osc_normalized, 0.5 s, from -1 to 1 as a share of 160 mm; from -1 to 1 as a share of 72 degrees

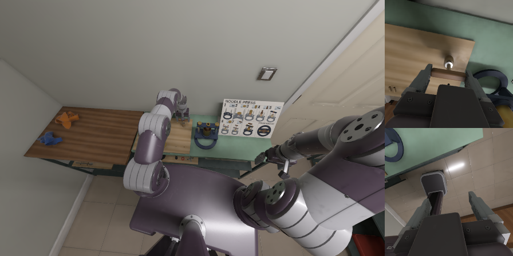R 258 -293 332, 0 0 -100, 0 -100 0, 94. L 563 221 101, -1 0 -100, 15 -99 0, 79. Camera 9 15 936, 51 12 -85, 23 -97 0

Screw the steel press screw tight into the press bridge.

[0.001, 0.002, 0.000, 0.000, 0.000, 0.000, -1.00, 0.000, -0.022, 0.348, 0.000, 0.001, -0.003, -0.50]
